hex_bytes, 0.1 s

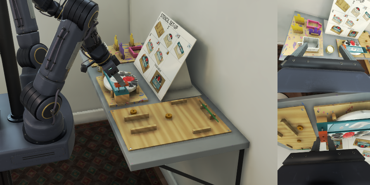R -82 742 1504, 50 85 15, -29 0 96, 25. L -279 650 1926, 82 58 0, 18 -24 -95, 110. Base. Camera 838, -1 47 88, 100 1 0

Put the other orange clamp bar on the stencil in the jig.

8187F98168057DB800FF5800800800800800800000800800800
